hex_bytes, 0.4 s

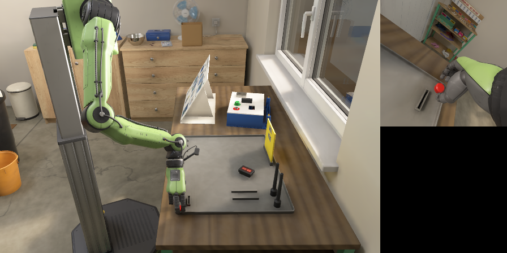R -52 791 826, 1 100 -2, 0 -2 -100, 41, tips 15 19 124, 24 74 125, 6 75 125, -10 41 66. Base. Camera 825, -1 49 87, 100 2 0

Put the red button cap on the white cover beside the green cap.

80880B88D81B7F881EACE7FD8437FF8007B38017FF7D3801800800800800800800
